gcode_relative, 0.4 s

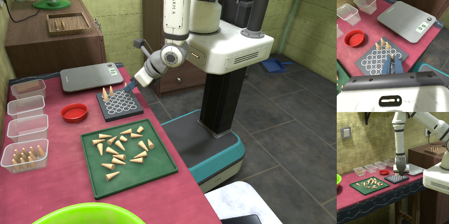R 421 76 54, 41 -57 -71, -81 -58 0, 10. Base. Camera 715 721 506, -46 -64 -62, -83 56 4

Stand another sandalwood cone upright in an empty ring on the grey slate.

G91 G1 X0.5 Y-1.5 Z-1.2 A-1.1 B0.2 C0.1 S7.4
